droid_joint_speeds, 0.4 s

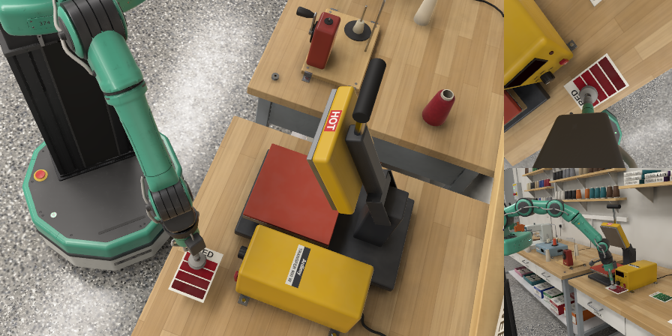R joints -7 70 12 56 12 32 -15, 640 107 47, 16 13 -98, 22 -97 -9, 0. Torso joints 867. Camera 1022 -45 1206, -41 27 -87, 42 90 8

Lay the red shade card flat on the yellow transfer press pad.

[-0.07, -0.28, 0.10, 0.27, 0.02, -0.11, 0.04, 1.00, 0.000]
